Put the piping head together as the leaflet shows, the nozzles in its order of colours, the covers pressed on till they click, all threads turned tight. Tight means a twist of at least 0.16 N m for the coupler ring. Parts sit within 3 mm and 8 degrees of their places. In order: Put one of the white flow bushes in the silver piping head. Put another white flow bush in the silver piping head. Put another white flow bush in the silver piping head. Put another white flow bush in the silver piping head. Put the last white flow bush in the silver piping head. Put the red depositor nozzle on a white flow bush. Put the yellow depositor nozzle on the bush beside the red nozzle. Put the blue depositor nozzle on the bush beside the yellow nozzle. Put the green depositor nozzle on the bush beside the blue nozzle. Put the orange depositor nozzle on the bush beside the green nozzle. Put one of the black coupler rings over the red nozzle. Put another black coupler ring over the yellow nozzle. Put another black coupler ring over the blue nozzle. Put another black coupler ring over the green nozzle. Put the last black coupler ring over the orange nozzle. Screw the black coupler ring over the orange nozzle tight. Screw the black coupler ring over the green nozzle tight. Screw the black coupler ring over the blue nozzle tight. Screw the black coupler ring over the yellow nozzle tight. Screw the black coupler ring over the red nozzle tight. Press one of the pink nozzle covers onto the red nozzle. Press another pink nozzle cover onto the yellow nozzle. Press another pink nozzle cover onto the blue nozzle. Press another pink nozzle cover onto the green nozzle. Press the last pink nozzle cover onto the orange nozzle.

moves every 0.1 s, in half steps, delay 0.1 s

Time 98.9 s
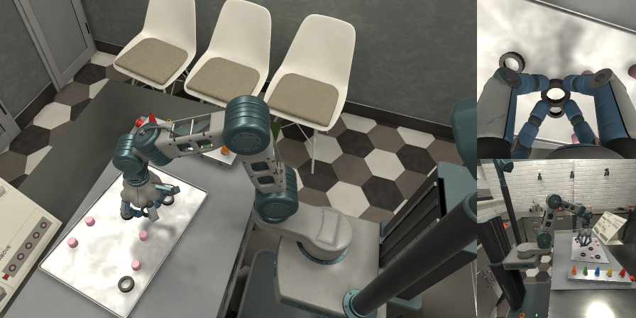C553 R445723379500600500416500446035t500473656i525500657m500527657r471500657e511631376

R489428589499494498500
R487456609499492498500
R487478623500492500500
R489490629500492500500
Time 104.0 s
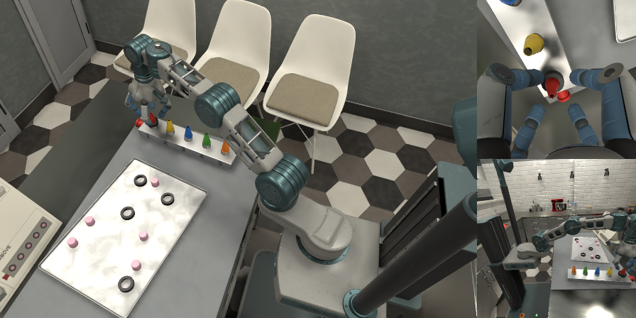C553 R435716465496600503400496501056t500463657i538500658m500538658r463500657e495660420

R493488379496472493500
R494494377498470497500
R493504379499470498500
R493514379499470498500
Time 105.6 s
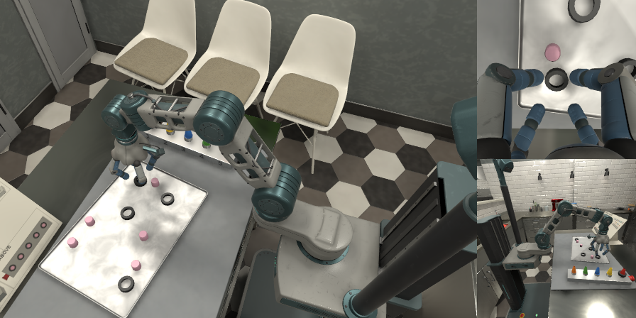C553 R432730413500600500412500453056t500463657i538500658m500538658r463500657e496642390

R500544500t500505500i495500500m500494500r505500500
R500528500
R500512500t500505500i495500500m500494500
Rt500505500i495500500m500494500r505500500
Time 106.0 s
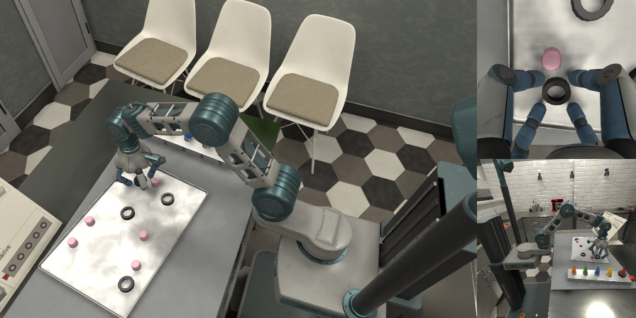C553 R432739413500600500412500453048t500467657i534500658m500534658r466500657e494644391

R500502500t500505500i495500500m500494500r505500500
Rt500505500i495500500m500494500r505500500
Rt500500499i495500500m500499499r505500500
Rt500502499i498500499m500496498r502500499
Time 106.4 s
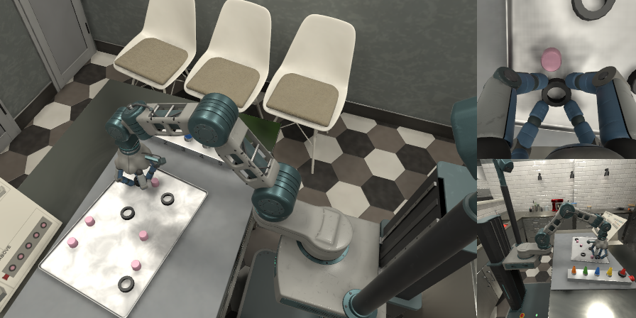C553 R432739413500600500412500453039t500471658i530500658m500529658r471500657e494644391

Rt500506498i493500497m500491496r506500497
R500496500t500509497i488500495m500486495r511500495
R500472500t500509497i487500495m500485495r513500495
R502442503
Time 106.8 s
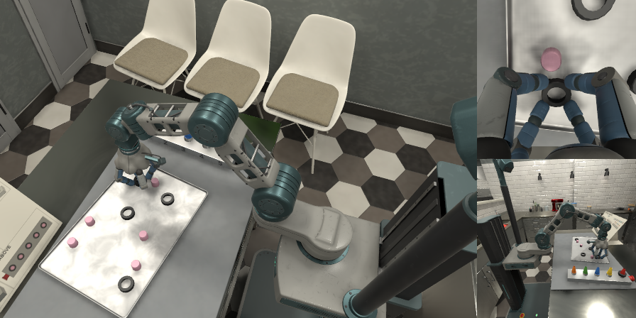C553 R432739413500600500412500453037t500472657i528500657m500528657r472500657e494644391

R508410514500496500500
R512394530500492500500m500486494
R522400554500488500500i488500495
R533420578499486498500
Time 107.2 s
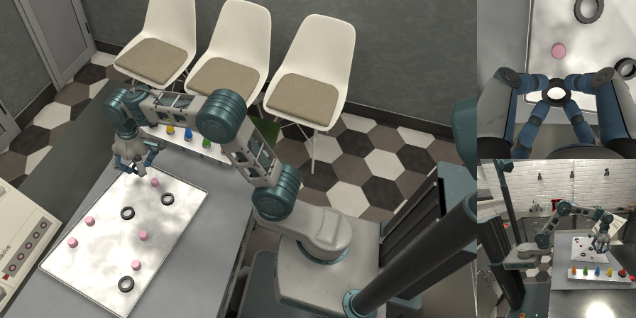C553 R433722416500600500413500451036t500472657i528500657m500527658r472500657e499640391

R542450601499484498500
R547474614500482500500
R551492621500482500500
R550502619500482500500
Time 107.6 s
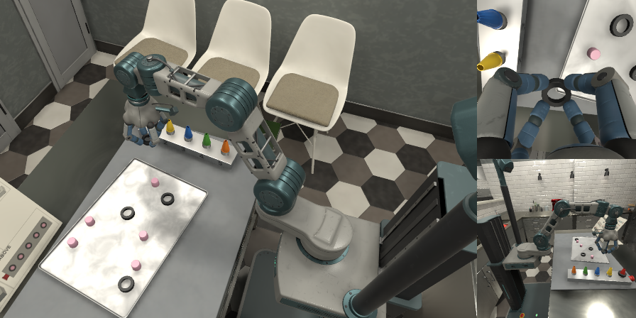C553 R441709436500600500419500441036t500472657i528500657m500527658r472500657e504640401

R543512607500484500500
R535520586500484500500
R523542552502488499500
R510562522502494499500
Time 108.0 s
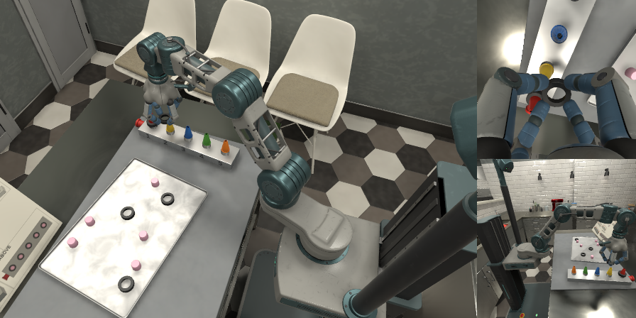C553 R451712459500600499428499431036t500472657i528500657m500527658r472500657e507644414

R500568504
R500560500501498502500
R502536499
hold
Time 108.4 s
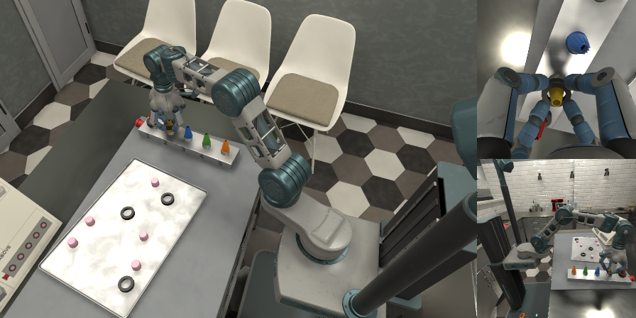C553 R452725462500600500430500428036t500472657i528500657m500527658r472500657e506646417

hold
hold
hold
R500504500
R500508500
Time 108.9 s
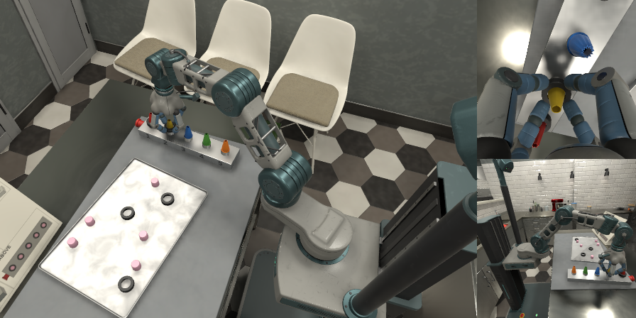C553 R452726462500600500430500428036t500472657i528500657m500527658r472500657e507646417

R500510500
R500510500500502500500
R500506500500510500500
R502502499500522500500
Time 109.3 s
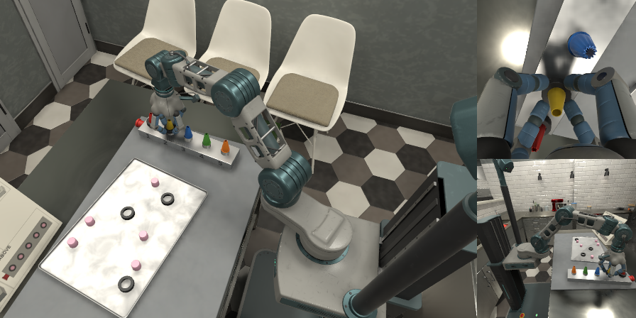C553 R452728462500600500430500428036t500473657i527500657m500527658r472500657e506646417

R502502499499542498500
R502502499499562498500
R502502499500570500500
R502502499500572500500
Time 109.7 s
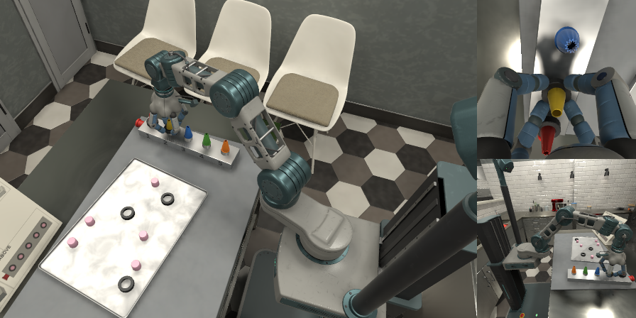C553 R452728462500600500412500452036t500473657i527500657m500527658r472500657e505647417

R502502499500566500500
R502502499500556500500
R502502499499534498500
R502502499499512498500
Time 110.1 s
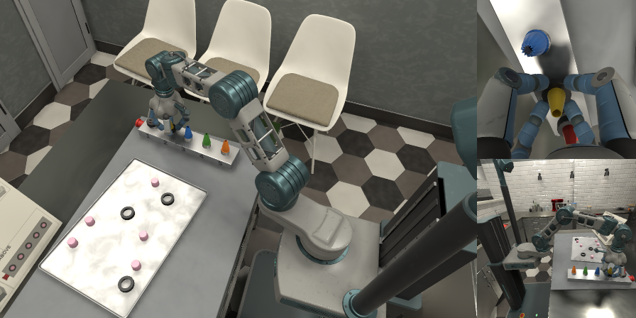C553 R452729462499600500400499498036t500473657i527500657m500528658r472500657e505646415

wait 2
Rt500504499i494500498m500493498r506500498
R502500499t500499500i501500500m500499500r501500500
Rt500498500i502500500m500502500r498500500
R502498499t500496500i504500500m500504500r496500500
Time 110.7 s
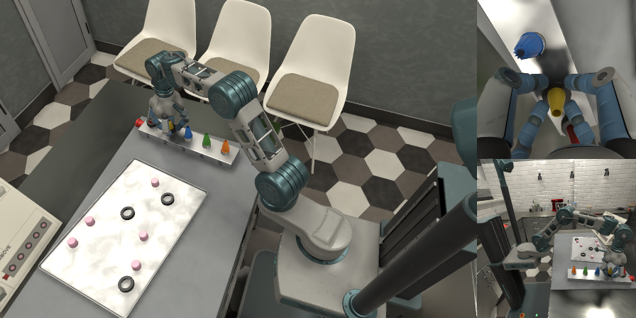C553 R452728462500600500400500504038t500472657i528500657m500529658r471500657e504647415

R502492499t500491500i509500500m500509499r491500500
R500484500m500510499r491500500
R500462500t500495500m500506499r495500500
R498442497m500502500
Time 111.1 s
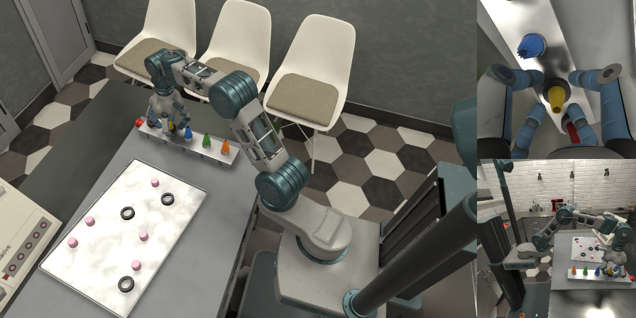C553 R452726462500600500400500504056t500463657i536500657m500538657r463500657e505646415

R492442477m500499500
R485456453500496500500
R473472421500492500500
R468482396500488500500
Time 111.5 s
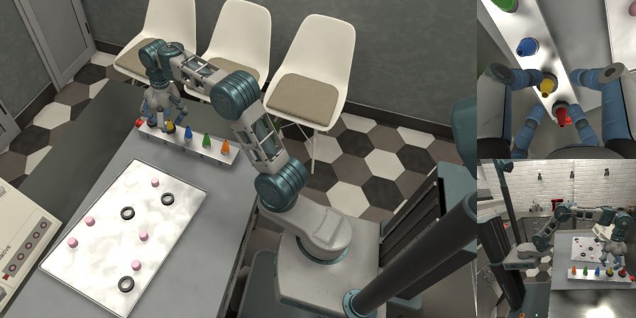C553 R450715455500600500400500502056t500463657i538500657m500538657r462500657e506643411

R464490385500484500500
R463496383499484498500
R463500383499482498500
R463500383500482500500
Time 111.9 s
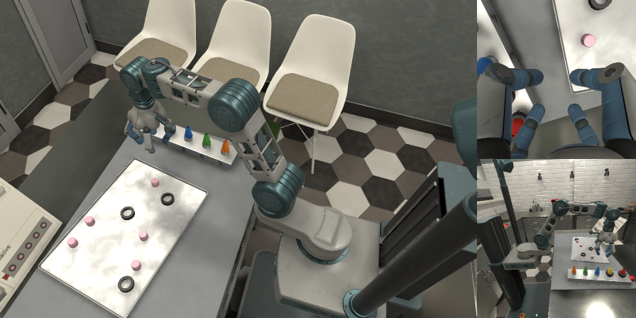C553 R442713430500600500400500490056t500463657i538500657m500538657r462500657e505638397

R465500382500482500500
R465500382500482500500
R463508383497482499500
R465518386497482499500
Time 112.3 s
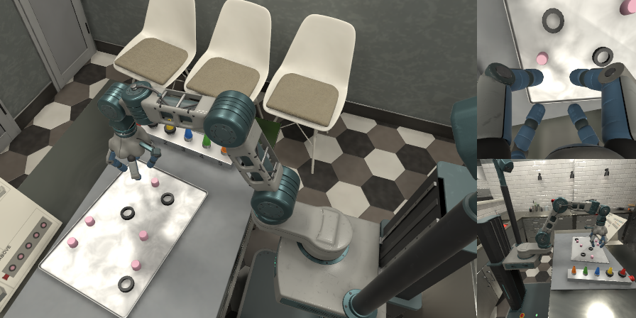C553 R434713404500600501403500477056t500463657i538500657m500538657r462500657e503636384

R468536401500484500500
R474554418500486500500
R483558450498488501500
R494554478498492501500
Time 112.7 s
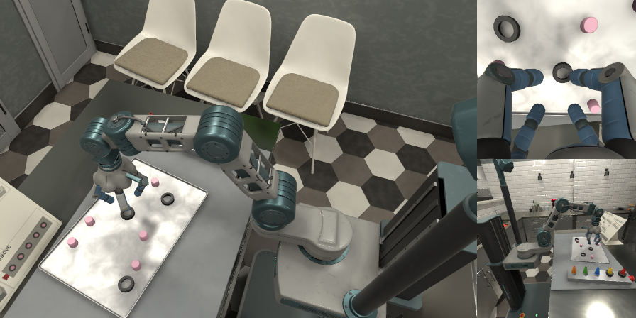C553 R428722384501600500406501466056t500463657i538500657m500538657r462500657e497638375

R500532496
hold
hold
hold
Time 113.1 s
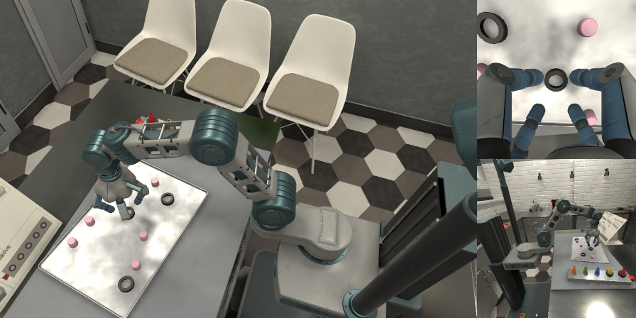C553 R427728382500600500407500463056t500463657i538500657m500537657r462500657e495639374

hold
hold
R500522500
R500542500
R500550500
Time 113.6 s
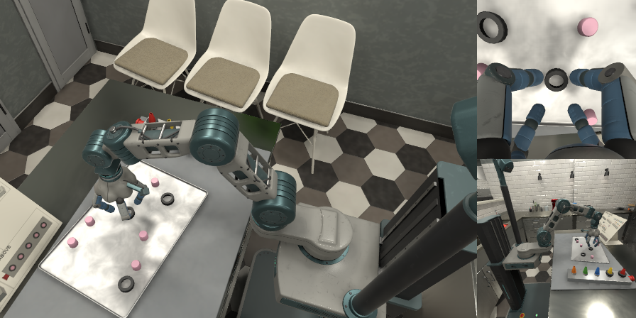C553 R427730383500600500407500464056t500463657i538500657m500537657r462500657e494640374

R501544502t500505500i496500500m500495500r505500500
R501528502
R500514500t500505500i496500500r505500500
Rt500505500i496500500m500495500r505500500
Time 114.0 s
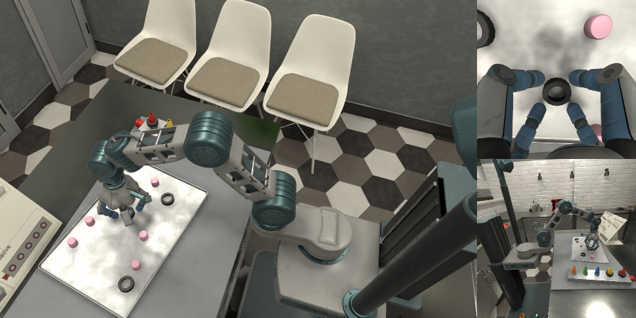C553 R427739383500600500407500464049t500466657i535500657m500534657r465500657e492642375

Rt500505500i496500500r505500500
R500500500t500505500i496500500m500495500r505500500
Rt500505500i496500500m500495500r505500500
Rt500501500i496500500m500500501r501500500
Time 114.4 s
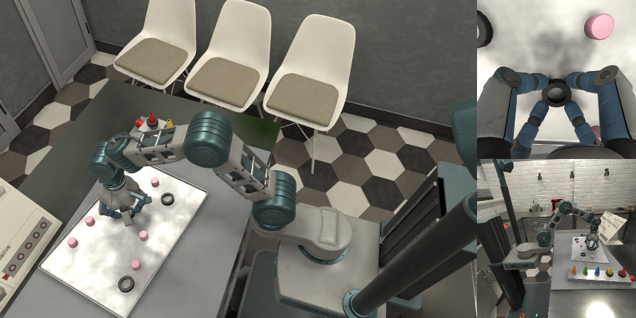C553 R427739383500600500407500464039t500472658i531500657m500530657r471500658e491642375

Rt500499500i496500501m500501500
R500496500i499500500
R500472500t500505498i497500498m500493497r507500497
R502440503t500509497i491500496m500488496r512500496
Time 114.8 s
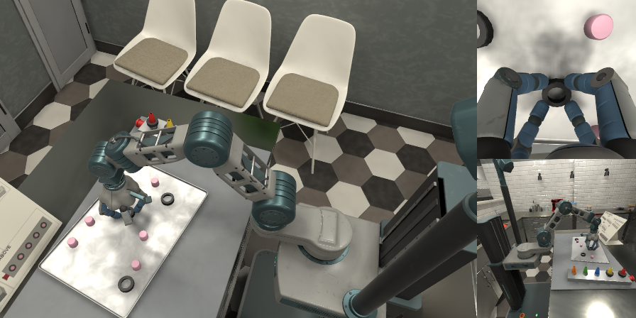C553 R427739383500600500407500463039t500472658i528500658m500530658r471500658e492642375

R508408514500498500500t500507498i493500497m500490497r510500497
R517392529500494500500t500507498i492500497m500490497r510500497
R531402554500490500500t500507497i490500496m500489496r511500496
R544422576500488500500t500508497i489500496m500487495r512500495
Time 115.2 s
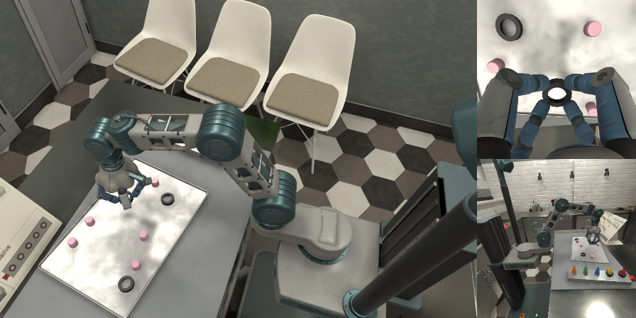C553 R430718387499600500408499461035t500474657i527500657m500528658r473500658e498637376

R554450598501486497500t500509496i488500495m500486494r514500494
R563474609501484497500
R566490614499482498500
R566496614500482500500
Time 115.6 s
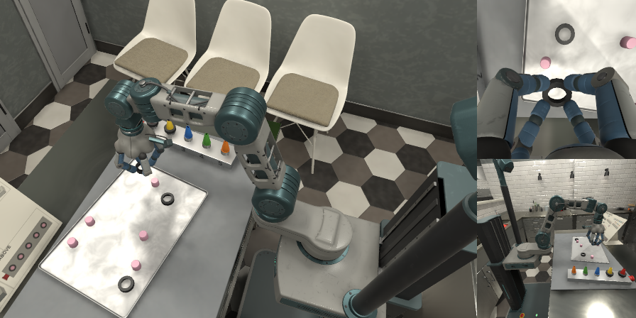C553 R442709409500600500413500450035t500474657i527500657m500528657r473500657e509633384

R566500614500482500500
R565502613502482499500
R566502614502484499500
R564504611499484498500
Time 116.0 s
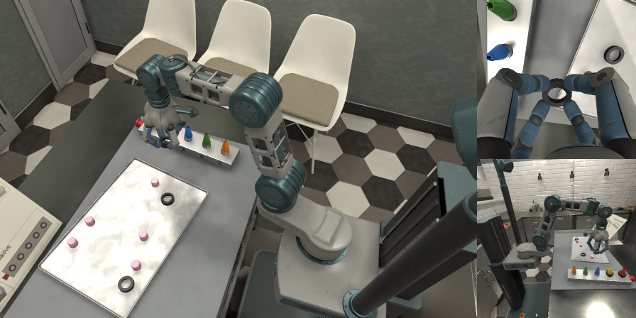C553 R456709434500600500421500439035t500474657i527500657m500528657r473500657e517632395

R558510601500484500500
R549520585502486499500
R530540552502490499500
R511560524500492500500
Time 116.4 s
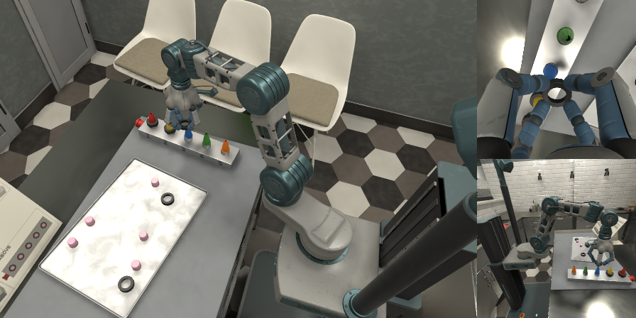C553 R468712454500600500428500430035t500474657i527500657m500528657r473500657e521633407

R503568505
R500562500
R499536498503500501500
R499512498
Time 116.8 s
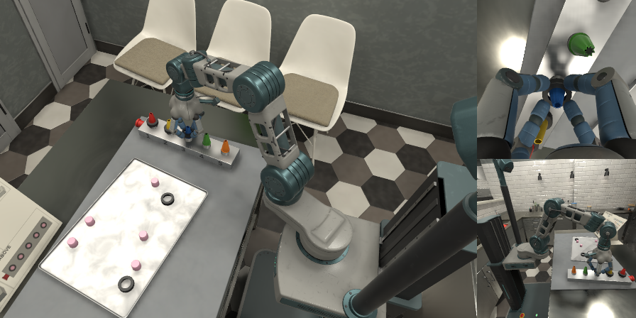C553 R469726455500600499430500428035t500474657i527500657m500528657r473500657e519635411

Rt500507497i491500496m501488495r512500495
Rt500506498i493500497m501490496r510500496
R500500500m501490496
R502504499m501490496
R502508499m501490496
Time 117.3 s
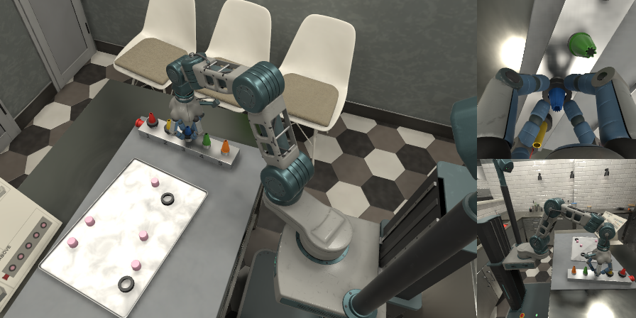C553 R469727455500600500430500428035t500474657i527500657m500528657r473500657e519635411

R500510500
R500510500500502500500
R502506499500510500500m501489496
R502504499500520500500t500507497i491500497m501487495r512500495
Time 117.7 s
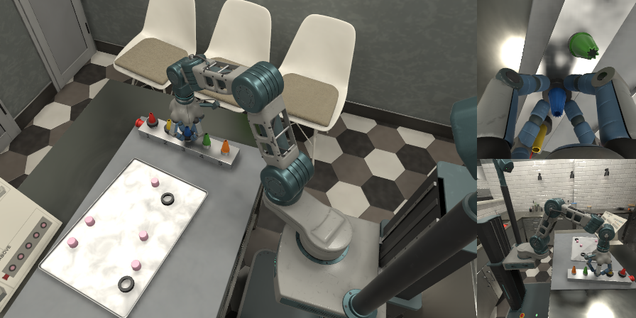C553 R468728455500600500430500429035t500474657i527500656m500528657r473500657e519636411

R502504499499542498500t500508497i490500497m501486495r513500495
R502504499499562498500i490500496m501485494r514500494
R502504499500570500500m501485494
R502504499500572500500m501486494
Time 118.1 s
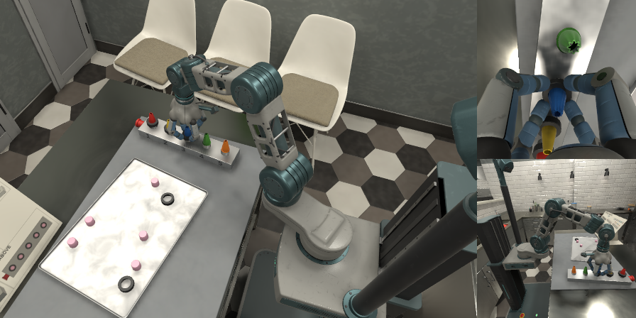C553 R469728455500600500412500452034t500475657i527500657m500528657r473500657e518636410

R502504499498568501500m501486494
R502504499498558501500m502486494
R502504499499534498500i490501496m502486494r514501494
R502504499499512498500i490501496m502485494r514501494
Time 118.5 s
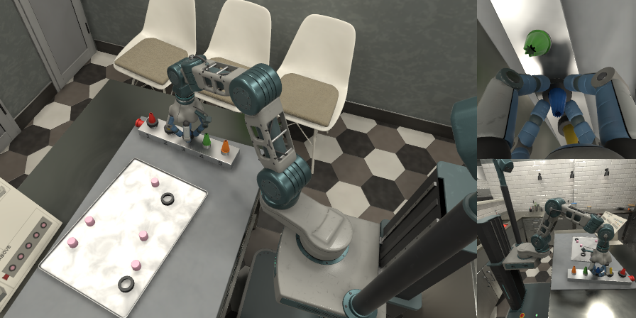C553 R469728455499600500400499498034t500475657i527500657m500528657r473500657e517636409

Ri490501496m502485494r514501494
Ri490501496m502485494r514501494
Rt500506498i492501498m501489496r510501496
R502502499t500502499i497500499m500496499r504500499
R502500499t500499500i501500500m500501500r499500500
R502498499t500497500i503500500m500503500r497500500
Rt500495500i505500500m500505500r495500500
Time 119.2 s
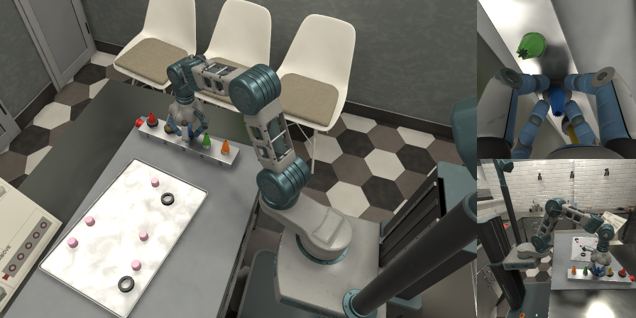C553 R469728455500600500400500504037t500473657i528500657m500530658r472500658e517636409

R500494500t500489500i511500500m500509499r490500499
R500484500t500491500i507500500r492500499
R500460500m500504500r495500500
R500442496
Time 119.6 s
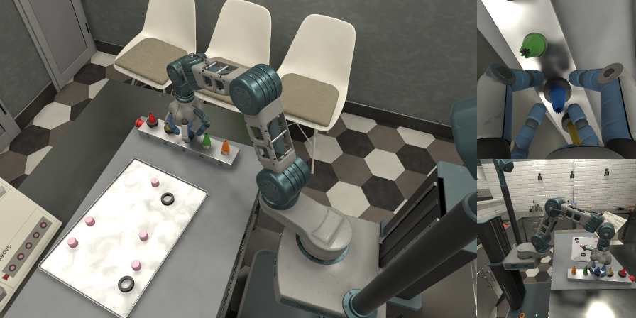C553 R469725455500600500400500504056t500463657i537500657m500538657r463500657e517635408

R494444473500496500500i501500500
R487456445500492500500
R479472411500486500500
R476484387500482500500
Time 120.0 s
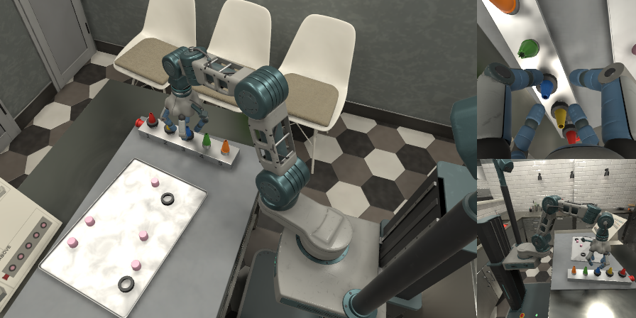C553 R467714447500600500400500500057t500463657i537500657m500538658r462500657e520632403

R475492376499478498500
R474498374499476498500
R472506375499476498500
R473516377500476500500
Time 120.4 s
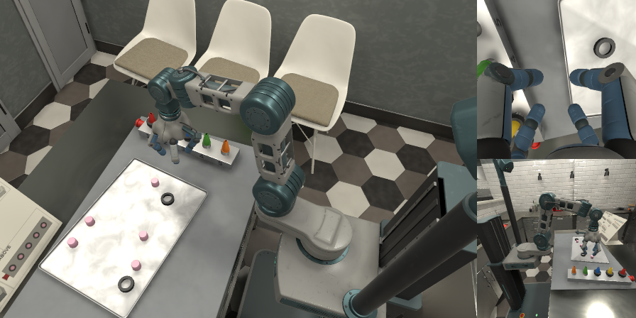C553 R462713420500600501401500483057t500463657i538500657m500538658r462500657e523629388

R476534389498478501500
R480552410497480499500
R489560444497484499500
R494556473500488500500
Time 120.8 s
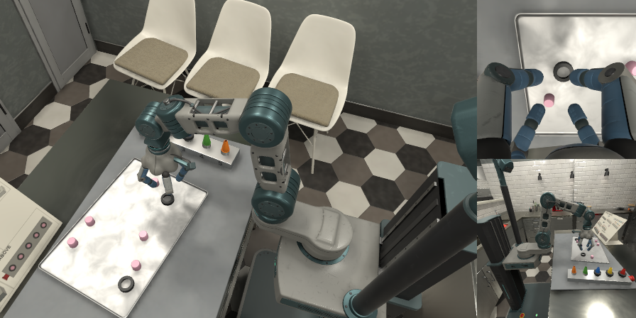C553 R457722398500600500405500467057t500462657i538500657m500538658r462500657e521628379

R499534494
hold
hold
hold
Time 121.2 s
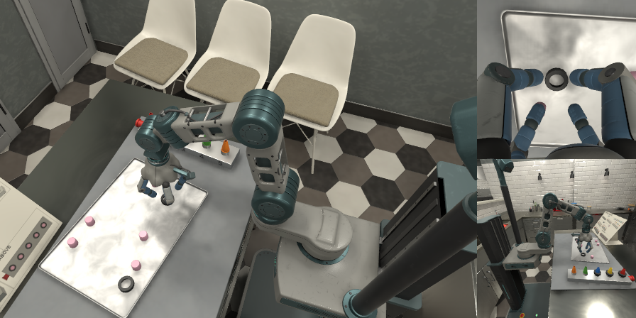C553 R456728396500600500407500464057t500462657i538500657m500538658r462500657e518629379

R500522500
R500544500
R500550500
R500542500t500504500i496500500m500495500r505500500
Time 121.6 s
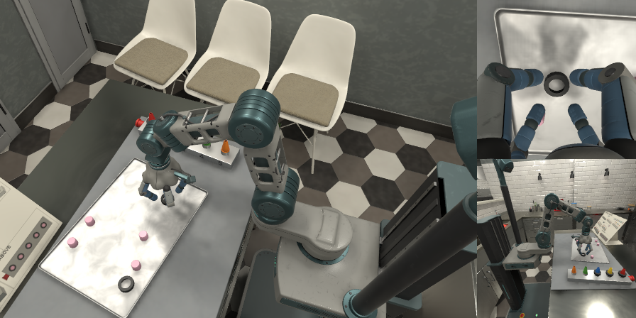C553 R456733396500600500407501464057t500462657i538500657m500538658r462500657e515630379

R502528499
R500514500t500504500m500495500r505500500
Rt500504500i496500500m500495500r505500500
Rt500504500i496500500m500495500r505500500
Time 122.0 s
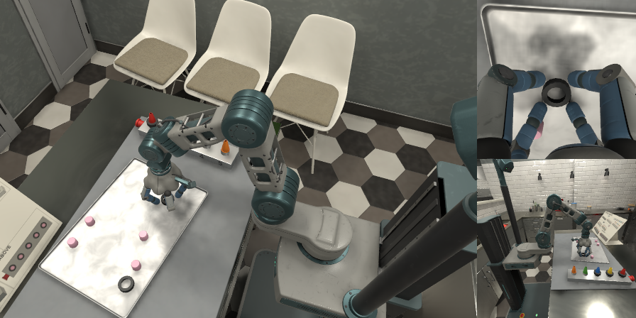C553 R456739396500600500407500464047t500467657i534500657m500533658r467500657e512631380

Rt500504500i496500500m500495500r505500500
Rt500504500i496500500m500495500r505500500
Rt500504500i496500500m500495500r505500500
Rt500499501i496500501m500499500r501500500
R500496500t500502499i498500499m500495498r504500498
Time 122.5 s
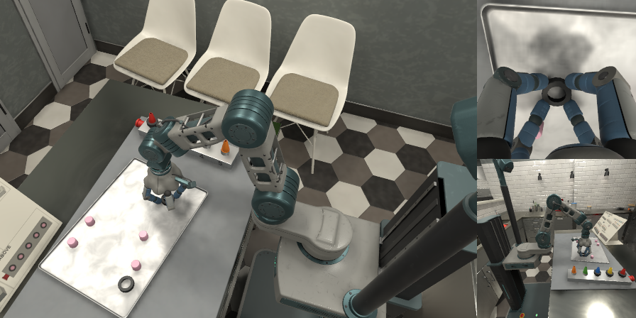C553 R456739396500600500407500464038t500471658i529500657m500528658r473500658e512631380

R500474500t500505498i493500497m500490496r509500496
R501448502500498500500t500509496i488500494m500486494r514500494
R506418510500496500500m500486494
R513400523500492500500
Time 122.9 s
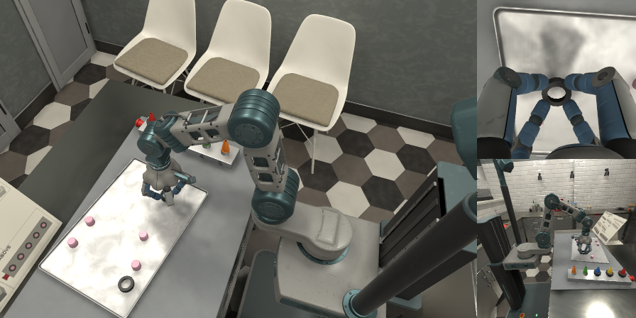C553 R457731396500600500407500463035t500472657i528500657m500527658r474500657e515630380

R523404544500488500500
R534420563499484498500
R546444584499482498500
R554464598499480498500
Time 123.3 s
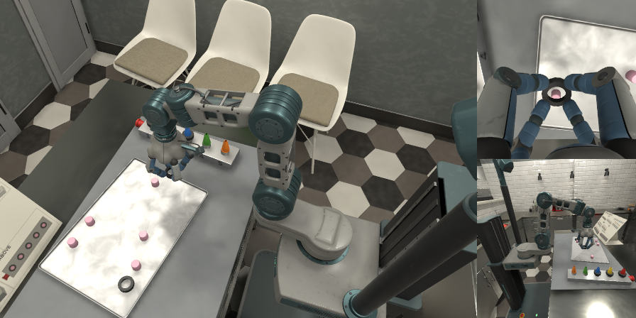C553 R462712407500600500411500454035t500473657i528500657m500527657r474500657e526628381

R558482605500478500500
R557496608500478500500
R559504607500480500500
R557506603502480499500
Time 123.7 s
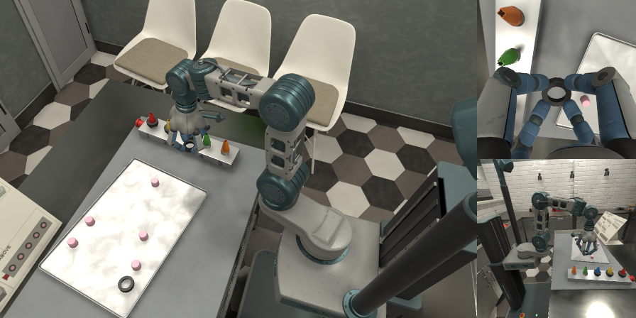C553 R475709430500600500420499440035t500473657i528500657m500527657r474500657e533627390

R551512588502482499500
R537522569502484499500
R520544539500488500500
R508564514500492500500
